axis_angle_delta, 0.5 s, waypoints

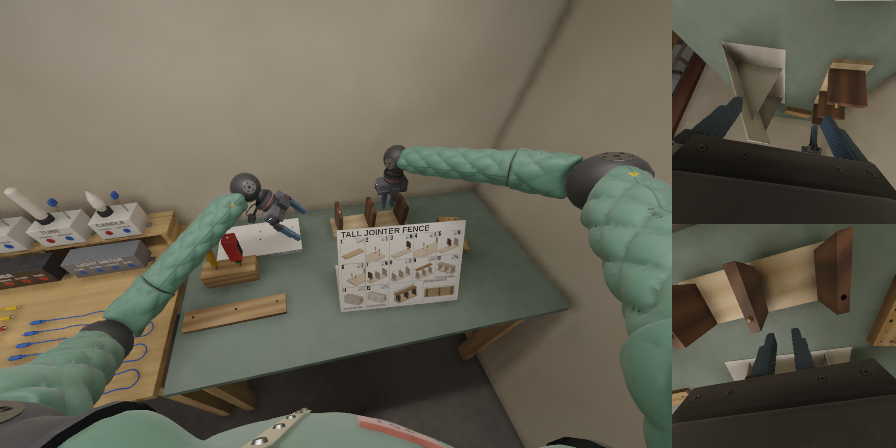R 892 -148 173, 0 -1 -100, 26 -97 1, 22. L 714 166 230, 0 -70 -71, 100 1 0, 110. Base. Camera 149 8 859, 67 4 -74, 7 -100 0

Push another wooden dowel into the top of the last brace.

right position: -3.8 -14.5 -0.1; rotation: 0.95 0.30 -0.04 0.1
left position: 0.0 -0.1 0.0; rotation: 0.19 -0.97 -0.15 0.1
base: 0.0 0.0 0.0
